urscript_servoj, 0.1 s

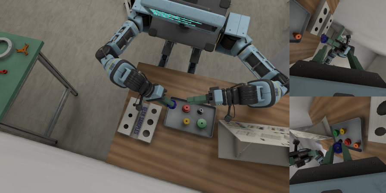R joints 126 19 -58 84 -75 75 63, 578 46 944, 0 76 -65, 3 -65 -76, 25. L joints 127 54 -56 105 -60 55 81, 563 134 1026, 29 -89 -35, 30 -26 92, 65. Torso joints 195. Base. Camera 887 71 1792, -34 -16 -93, -34 94 -3
servoj([2.2073, 0.3302, -1.0174, 1.4661, -1.3153, 1.3101, 1.1075]) # right
rq_move(196) # right
servoj([2.2118, 0.9454, -0.9734, 1.8320, -1.0486, 0.9559, 1.4195]) # left
rq_move(104) # left
set_torso([0.195])
set_base([0.000, 0.000, 0.0000])

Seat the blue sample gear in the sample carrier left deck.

servoj([2.1837, 0.3590, -0.9852, 1.4954, -1.2994, 1.2438, 1.2335]) # right
rq_move(254) # right
servoj([2.1369, 0.9113, -0.9499, 1.8040, -1.0255, 0.8260, 1.4126]) # left
set_base([0.000, 0.000, 0.0003])
